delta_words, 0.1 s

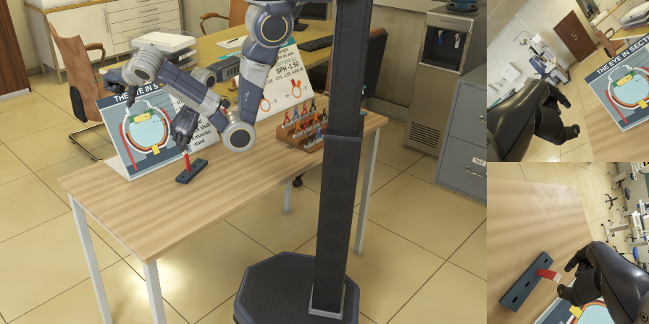R -217 763 1365, -22 94 28, -37 18 -91, 14, tips 15 26 124, 16 67 125, 6 43 74, -10 40 66, -21 39 60. L -355 518 1210, -26 93 27, 64 37 -67, 21, tips 15 -22 125, 16 -72 126, 6 -43 74, -10 -40 66, -21 -39 59. Base. Camera 891, -1 52 85, 100 2 0

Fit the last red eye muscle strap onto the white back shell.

R down 3 away 1 tipaway 0 close 1t500500500i500500500m500501500r500500500l500500500 L right 0 open 1t500501500i500500500m500500500r500500500l500500500 B500500500
